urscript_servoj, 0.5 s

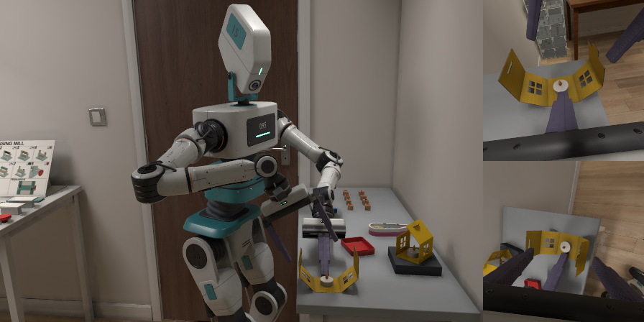R joints 38 75 -39 124 -108 70 109, 457 -298 933, 42 20 -89, -80 -38 -46, 128. L joints 59 1 -88 77 -135 35 19, 479 -247 838, 31 -72 -62, -92 -40 0, 0. Torso joints 371. Base. Camera 857 -1247 1416, -53 82 -23, 84 54 -4
servoj([0.6654, 1.3140, -0.6884, 2.1677, -1.8899, 1.2217, 1.9010]) # right
rq_move(0) # right
servoj([1.0260, 0.0103, -1.5285, 1.3415, -2.3604, 0.6097, 0.3240]) # left
rq_move(255) # left
set_torso([0.371])
set_base([0.000, 0.000, 0.0000])

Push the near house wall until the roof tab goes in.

servoj([0.6309, 1.1992, -0.7298, 2.0737, -2.0326, 1.0848, 1.8918]) # right
servoj([1.0258, 0.0032, -1.5377, 1.3225, -2.3484, 0.6170, 0.3164]) # left
rq_move(254) # left
set_torso([0.370])
set_base([0.000, 0.000, 0.0003])
